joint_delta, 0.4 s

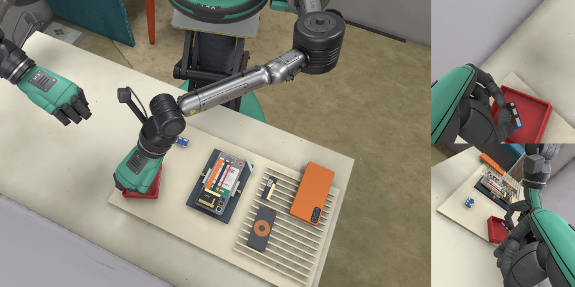R joints 89 64 -58 95 119 -74 -44, 536 -207 129, 5 19 -98, 27 94 20, 0, tips 21 44 80, 18 47 124, 6 44 74, -10 40 67, -23 39 60. L joints 114 13 -101 70 91 -53 30, 634 -73 50, -9 -5 -99, -85 52 5, 0, tips 17 -36 107, 19 -54 108, 7 -45 62, -10 -43 56, -22 -42 51. Torso joints 165. Base. Camera 836 132 720, -43 -6 -90, -18 98 2

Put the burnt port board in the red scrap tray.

R500500500500500500500500t500500500i500501501m500500500r500500500l500500500 L482504500500496513489500t501492496i501506496m500501501r500500500l501501501
